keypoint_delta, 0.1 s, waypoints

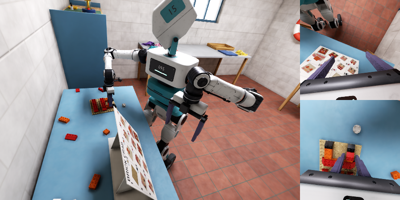R -234 723 918, 0 100 0, 42 0 -91, 42. L 193 463 448, 0 100 0, 75 0 -66, 128. Base. Camera 1533, 7 58 81, 99 -12 0

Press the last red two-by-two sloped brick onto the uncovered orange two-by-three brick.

R459460520505500520499500480 L500500500500500500500501500 B500500500
